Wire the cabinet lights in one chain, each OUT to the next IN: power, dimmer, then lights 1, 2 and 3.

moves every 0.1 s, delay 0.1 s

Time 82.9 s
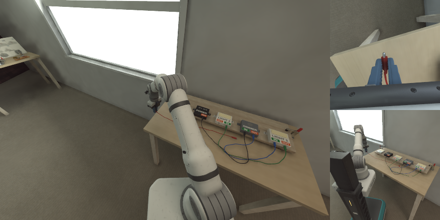C545 R479671416500600501565499576010e508563342

R533502525499537501500
R553502518499539501500
R560500498500538500500
R561498484501536499500
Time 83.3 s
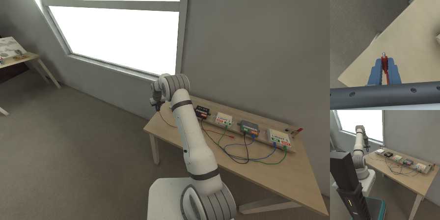C545 R489671420499600500594501533010e513564344

R561500479500535499500
R560502479500535500500
R558502482500534500500
R551506495500525499500
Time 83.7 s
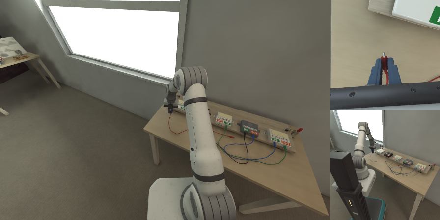C545 R516671413500600501598501480010e527554341

R540512510499516499500
R525514517
R512510515500502500500
R504504508
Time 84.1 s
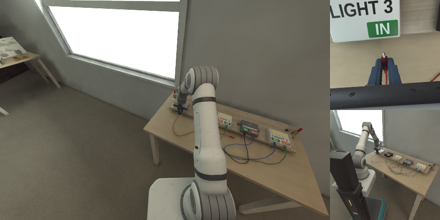C545 R533675415500600500589500454010e536557343

R501502502
hold
hold
hold
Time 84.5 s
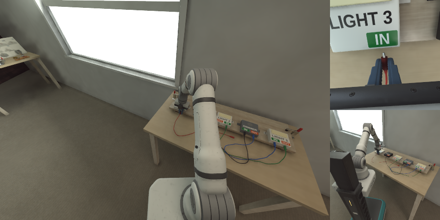C545 R534676417500600500589500454010e537559345

hold
hold
R500500500
R501500502
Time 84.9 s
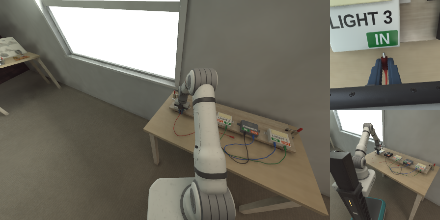C545 R534676417500600500589500454010e537559345

R502500503
R503501503
R503501504
R503501504
